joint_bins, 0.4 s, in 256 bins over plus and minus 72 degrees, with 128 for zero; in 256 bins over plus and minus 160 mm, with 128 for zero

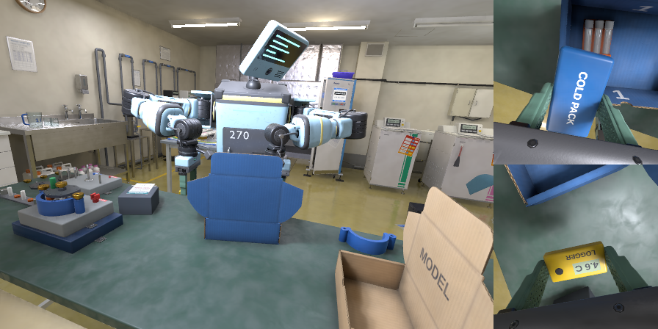R joints 113 42 -106 106 92 -78 -20, 457 -199 131, 0 0 -100, 99 -12 0, 71. L joints 106 28 -97 103 89 -83 68, 447 97 132, 0 0 -100, -11 -99 0, 58. Torso joints 486. Base. Camera 1237 23 449, -96 -3 -27, -4 100 6

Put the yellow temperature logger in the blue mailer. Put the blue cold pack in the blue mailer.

128 128 128 128 128 128 128 157 126 97 130 94 131 127 132 119 128 128 128 128
